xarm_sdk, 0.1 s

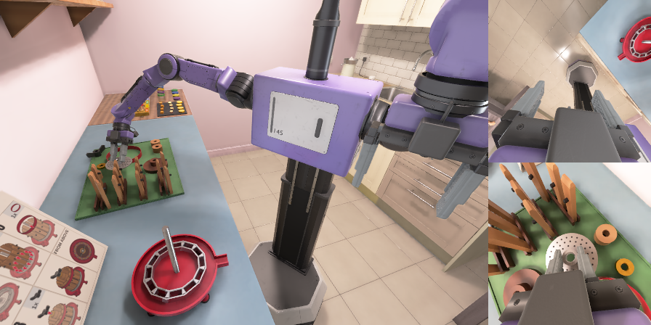R 375 -694 935, 54 34 -77, 53 -85 0, 30. L 389 259 1267, 0 0 -100, 0 -100 0, 94. Base. Camera 710 216 1468, -68 -48 -56, -58 81 2
right.set_servo_cartesian([375.1, -694.1, 935.5, 179.7, -39.8, 32.4])
right.set_gripper_position(268)
left.set_servo_cartesian([389.3, 258.6, 1267.1, -179.9, 0.0, 0.1])
left.set_gripper_position(850)
base.move(0.0, 0.0, 0.0)

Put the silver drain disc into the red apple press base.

right.set_servo_cartesian([376.7, -680.5, 1006.1, 179.7, -39.8, 34.3])
right.set_gripper_position(8)
left.set_servo_cartesian([388.8, 259.6, 1266.9, -180.0, -0.1, 0.1])
base.move(0.1, 0.0, 0.0)
